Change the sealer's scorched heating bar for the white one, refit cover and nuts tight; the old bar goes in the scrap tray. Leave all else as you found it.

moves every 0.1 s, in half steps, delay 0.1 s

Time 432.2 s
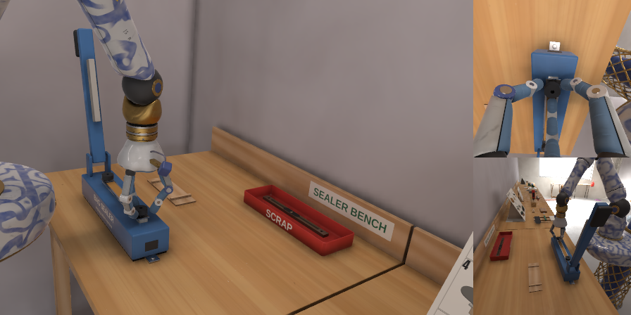C520 R460602443500600500401500483033t500475646i521512646m478513647e430477400

hold
R498500500
R498502500
hold
hold
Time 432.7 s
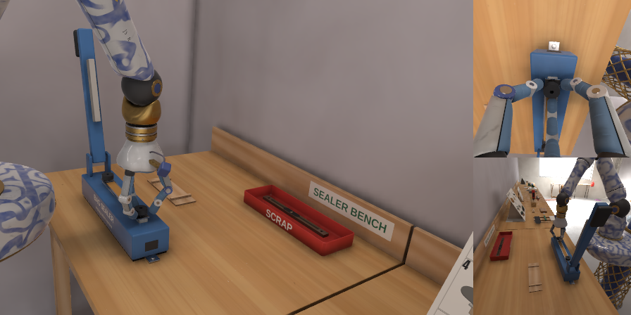C520 R460602443500600500401500484033t500475646i521512646m478513647e430477400

hold
R502500500500502500500t500505500i497498500m504497500
R502500500500504500500
R502500500500504500500i497498500m504497500
R500498500500504500500t500505500i496498500m505498500
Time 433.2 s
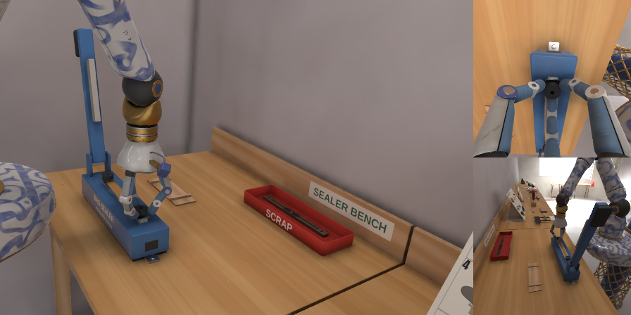C520 R460602443500600500401500485028t500478646i519511646m481511647e430477400

R500498500500506500500i496498500m505498500
R500500500500516500500t500501500i499500500m502499499
R500500500500550500500t500503498i495497498m505497497
R500500498500586500500t500506496i491495495m509494494
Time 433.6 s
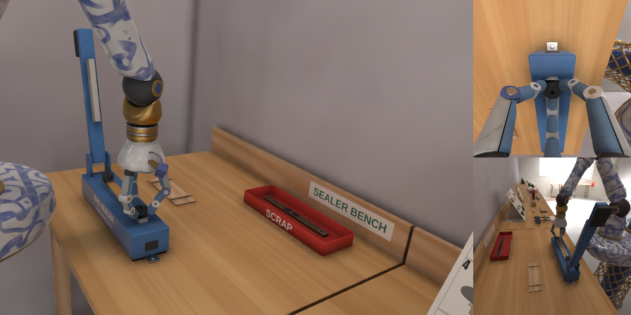C520 R460602443500600500400500492024t500481647i518510647m483510648e430477401

R500500498500604500500t500509496i488494494m511492494e489488528
R500500500498608500500
R500498500498608500500t500508497i490495495m510492495
R500498500500608500500
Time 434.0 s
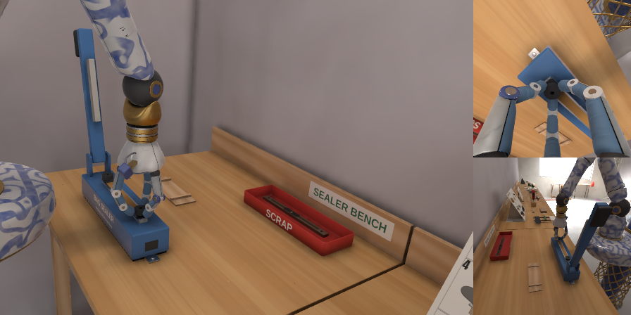C520 R460602443500600500426500568022t500482646i517510646m484510646e427474407

R500498498500608500500m509492495
R500498498500608500500
R498498500498608500500
R500498500498606500500
